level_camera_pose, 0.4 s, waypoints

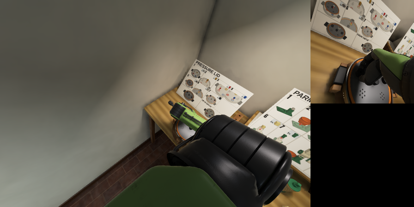R 205 705 371, 0 100 -1, 93 0 37, 13, tips 9 31 123, 24 62 125, 6 57 124, -10 43 56. Base. Head -37 54. Camera 785, 0 81 58, 100 0 0
R551676343500600499593500537013t500500500i500500500m500500500r500500500 B500500500 E500500

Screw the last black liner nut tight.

R551676343500600500595500532001t518536482i496474488m500494498 E501498
